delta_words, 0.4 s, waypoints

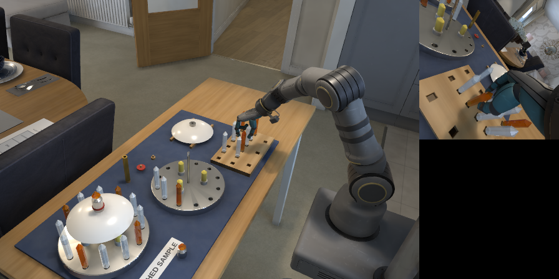R 153 689 986, 0 100 0, -97 0 25, 13, tips 13 22 105, 13 58 106, 5 37 62. Base. Camera 1607, 2 59 81, 100 -4 0

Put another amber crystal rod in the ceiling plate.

R left 2 up 1 near 1 close 13t500507500i500491500m500500500 B500500500
